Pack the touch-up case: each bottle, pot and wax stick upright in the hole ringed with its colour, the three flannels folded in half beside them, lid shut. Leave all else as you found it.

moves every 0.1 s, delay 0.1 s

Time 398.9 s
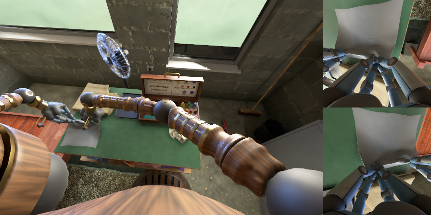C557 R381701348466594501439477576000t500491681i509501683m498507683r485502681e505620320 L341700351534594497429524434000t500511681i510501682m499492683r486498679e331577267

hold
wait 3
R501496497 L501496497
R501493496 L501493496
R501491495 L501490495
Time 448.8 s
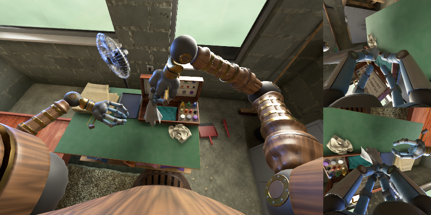C557 R493624341466594503439476575000t500492680i510501681m500512684r491503683e609606333 L442673339583553487451560436039t500529679i529500679m500471679r471500679e340614256

hold
hold
hold
hold
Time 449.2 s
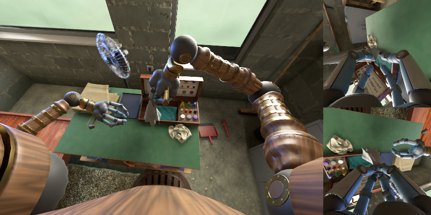C557 R493624341466594503439475575000t500492680i510501681m501512684r491503683e609606333 L442673339583553487451560436039t500529679i529500679m500471679r471500679e340614256

hold
hold
hold
hold
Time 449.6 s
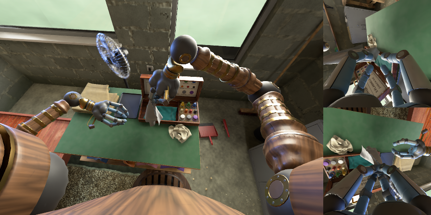C557 R493624341466594503439476575000t500492680i510501681m501512684r491503683e609606333 L442673339583553487451560436039t500529679i529500679m500471679r471500679e340614256

hold
hold
hold
hold
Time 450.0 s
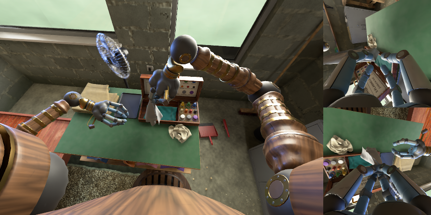C557 R493624341466594503439475575000t500492680i510501681m501512684r491503683e609606333 L442673339583553487451560436039t500529679i529500679m500471679r471500679e340614256

hold
hold
hold
hold
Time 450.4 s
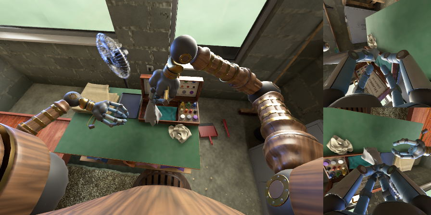C557 R493624341466594503439475575000t500492679i510501681m501512684r490503683e609606333 L442673339583553487451560436039t500529679i529500679m500471679r471500679e340614256

hold
hold
hold
R500499499499503500500
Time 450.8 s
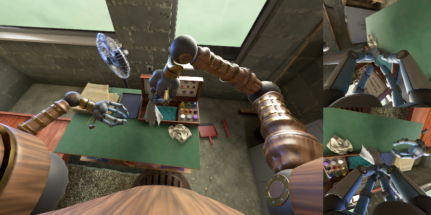C557 R493624341466594503439475575000t500492679i510501681m500512684r490503683e609606333 L442673339583553487451560436039t500529679i529500679m500471679r471500679e340614256

R500499500498507500500
R500500500497508500500e503490502
R500500500497509499500e508479505
R500499500497511499500
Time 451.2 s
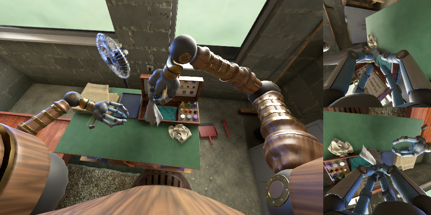C557 R492625341466594503445478581000t500492679i510501681m500512684r490503683e609604334 L442673339583553487451560436039t500529679i529500679m500471679r471500679e340614256

R500499500497511500500
R500500500496512500500e499499501
R500500500496513500500
R500499500496514500500
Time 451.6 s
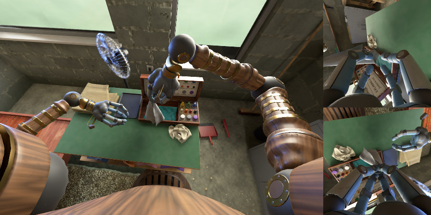C557 R492624342468595503460483590000t500492679i510501681m500512684r490503683e610601335 L442673339583553487451560436039t500529679i529500679m500471679r471500679e340614256

R500499501496514500500
R499500501496515499500
R499500501495516499500
R499499501495516500500e497498502
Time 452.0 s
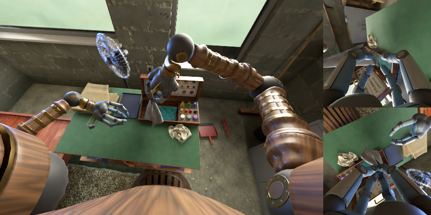C557 R492624342469595504481489598000t500492679i510501681m500512684r490502683e608601336 L442673339583553487451560436039t500529679i529500679m500471679r471500679e340614256

R500499501495516500500e502488503
R500499501496516499500e504480505
R500499500495516499500
R499500500495516500500e498497502
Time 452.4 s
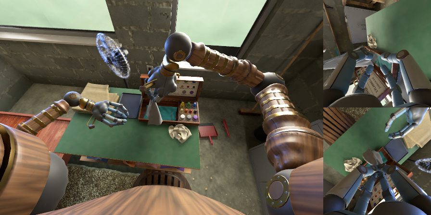C557 R492624343471596505506497600000t500492679i510501681m500512684r490502683e608596337 L442673339583553487451560436039t500529679i529500679m500471679r471500679e340614256

R499500501495517500500
R500499501495516500500
R500499500495515500500
R500500500496515499500
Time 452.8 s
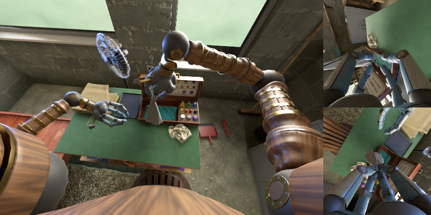C557 R491624344473596504530505595000t500492679i510501681m500512684r490502683e607596338 L442673339583553487451560436039t500529679i529500679m500471679r471500679e340614256

R500500501496515499500
R500500501496514500500
R499499500496513500500e498499501
R499499500496513499500
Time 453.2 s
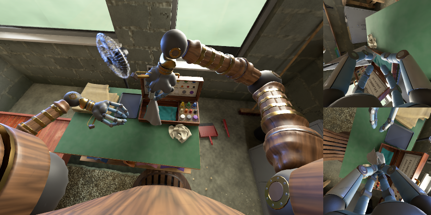C557 R491624345474597503551511585000t500492679i510501681m500512684r490502683e605597339 L442673339583553487451560436039t500529679i529500679m500471679r471500679e340614256

R500500500497512499500e502488503
R500500500497511500500e507481503
R501499500497510500500
R501499500497508500500
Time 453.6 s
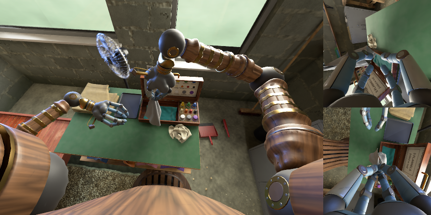C557 R491625346476597503566515573000t500492679i510501681m499512684r490502683e605592340 L442673339583553487452560436039t500529679i529500679m500471679r471500679e340614256

R500499500498507500500
hold
hold
hold
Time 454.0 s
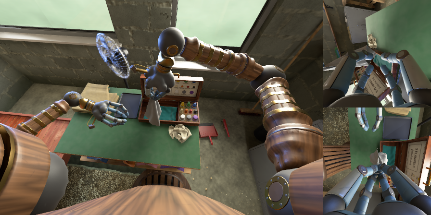C557 R490624346476597502573517566000t500492679i510501681m499512684r490502683e605591340 L442673339583553487451560436039t500529679i529500679m500471679r471500679e340614256

hold
hold
R501500498500501500500
hold
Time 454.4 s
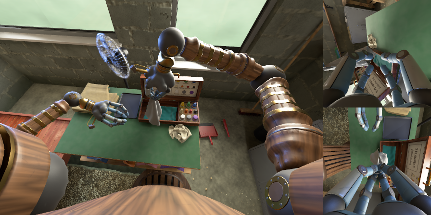C557 R490624346476597502573517566000t500492679i510501681m500512684r490502683e605591340 L442673339583553487451560436039t500529679i529500679m500471679r471500679e340614256

hold
hold
hold
hold
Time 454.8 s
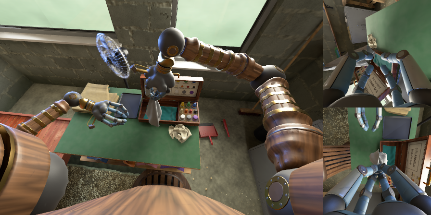C557 R491624346476597502574517565000t500492679i510501681m500512684r490502683e605591340 L442673339583553487451560436039t500529679i529500679m500471679r471500679e340614256

hold
hold
hold
hold
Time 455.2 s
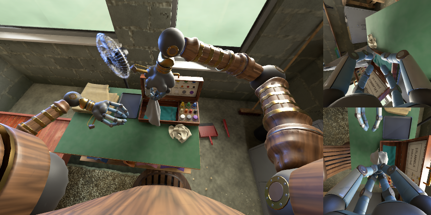C557 R491624346476597502574517565000t500492679i510501681m500512684r490502683e605591340 L442673339583553487451560436039t500529679i529500679m500471679r471500679e340614256

hold
hold
hold
hold
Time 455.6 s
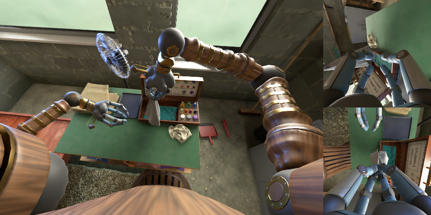C557 R491624346476597502574517565000t500492680i510500681m500512684r490502683e605591340 L442673339583553487451560436039t500529679i529500679m500471679r471500679e340614256

hold
hold
hold
hold
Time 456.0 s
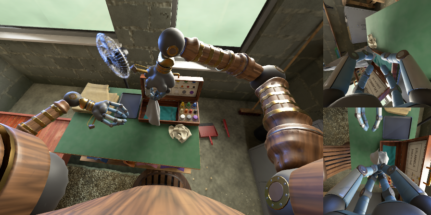C557 R491624346476597502574517565000t500492680i510500681m500512684r490502683e605591340 L442673339583553487451560436039t500529679i529500679m500471679r471500679e340614256

hold
hold
hold
hold
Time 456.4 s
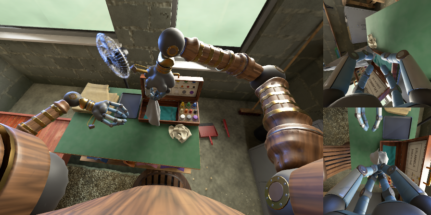C557 R491624346476597502574517565000t500492680i510500681m500512684r490502683e605591340 L442673339583553487451560436039t500529679i529500679m500471679r471500679e340614256

hold
hold
hold
hold
hold
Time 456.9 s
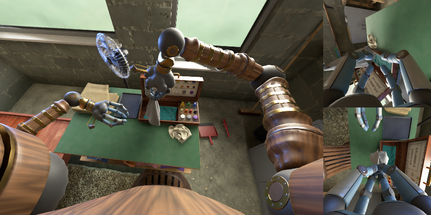C557 R491624346476597502574517565000t500492680i510500681m500512684r490502683e605591340 L442673339583553487451560436039t500529679i529500679m500471679r471500679e340614256

hold
hold
hold
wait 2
L503498503500502500500
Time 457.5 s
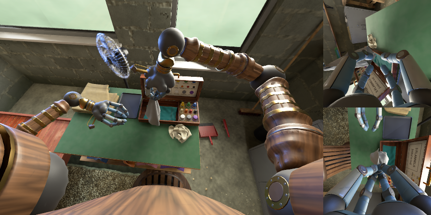C557 R491624346476597502574517565000t500492680i510500681m500512684r490502683e605591340 L442673339583553487451560436039t500529679i529500679m500471679r471500679e340614256

L506495508500504499500
L508493513499505499500
L510493515499506499500
L512492515500507499500t500496498i495500498m500504498r505500498
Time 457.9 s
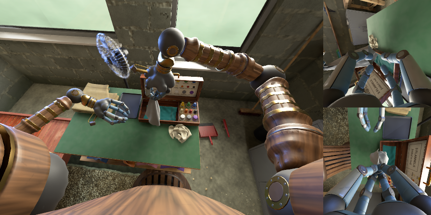C557 R491624346476597502574517565000t500492680i510500681m500512684r490502683e605591340 L444671343583552482449560438039t500529679i529500679m500471679r471500679e341614263

L513492515500508498500t500498500i498500500m500502500r502500500
L514494515499509498500t500497499i496500499m500503499r504500499e510498540
R500499499 L515494514499510498500t500500501i500500501m500499501r500500501
L516495513499510498500t500499499i498500499m500502499r502500499
